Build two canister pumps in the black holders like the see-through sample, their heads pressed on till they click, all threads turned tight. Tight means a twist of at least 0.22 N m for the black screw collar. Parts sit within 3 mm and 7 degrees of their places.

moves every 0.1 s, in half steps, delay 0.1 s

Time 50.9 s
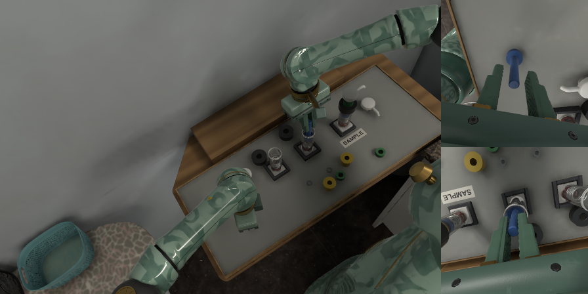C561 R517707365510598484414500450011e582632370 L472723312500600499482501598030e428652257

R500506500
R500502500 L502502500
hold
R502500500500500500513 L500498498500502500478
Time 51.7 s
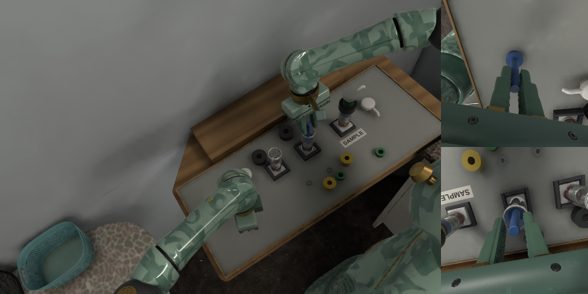C561 R518709366510598484414500450024e582633371 L472724312500600499483501599011e428653257

R500462498 L503460503
R503448497 L508438515
R509450496 L518424529500498500500
R522472488502502501529 L526422547
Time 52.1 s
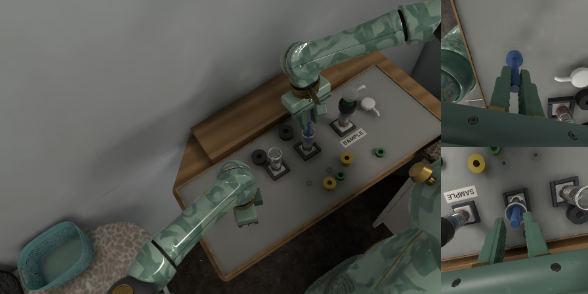C561 R518701365510598484414500450024e583629370 L473714315500600500483500599011e428648258

R542500477505506503500 L532428560
R558524469507508504500 L538438569
R567540464509510504500 L541448574
R567552463509512504500 L542454576
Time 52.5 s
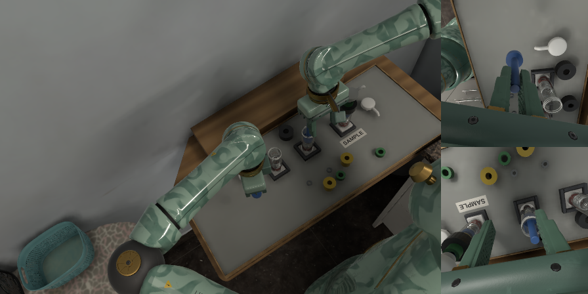C561 R528702360506599488411500454053e592626372 L481699328500600499482501598011e433639271

R562560466509512504500 L542456578
R551570473509510504500 L542460578
R538580480509510504500 L539468575
R523576486507508502500 L532484560
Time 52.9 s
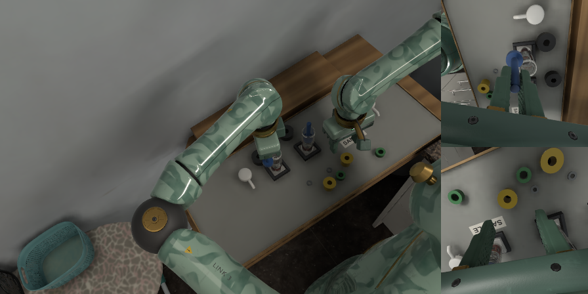C561 R540717353502600496408501462053e601629374 L490690345500600499482501598011e444632287

R511558493505506503500 L519506536
R503536497 L508514516
L501508504
R500502498
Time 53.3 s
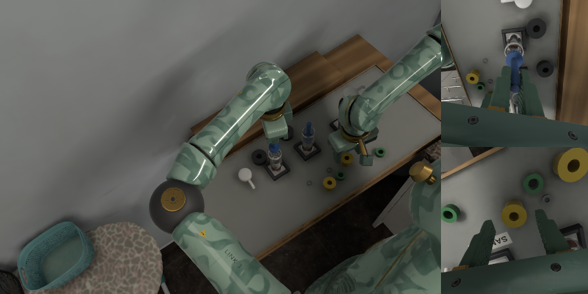C561 R542728352501600498406500465053e601637375 L494691353501600499482501598011e451633294

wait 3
R500498500
hold
R498498500
hold
